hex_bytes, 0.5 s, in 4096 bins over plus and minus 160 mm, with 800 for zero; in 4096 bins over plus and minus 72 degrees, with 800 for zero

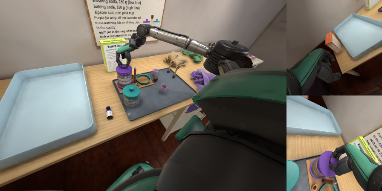R -86 328 533, -1 100 0, -95 0 32, 15, tips 17 31 124, 26 62 125, 7 61 125, -11 42 56, -22 42 51. L -523 196 -77, 2 100 0, 45 -1 -89, 29, tips 15 -17 124, 15 -78 125, 6 -44 74, -10 -40 66, -22 -39 59. Base. Head -42 42. Camera 494, 6 73 68, 100 -8 0

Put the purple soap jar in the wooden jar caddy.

7E47EF97B7E780A7FFFE9800800800800800800800800800800800800800800800800800800800800800B2D800800800800800800800800800800800800800800800800800800800800
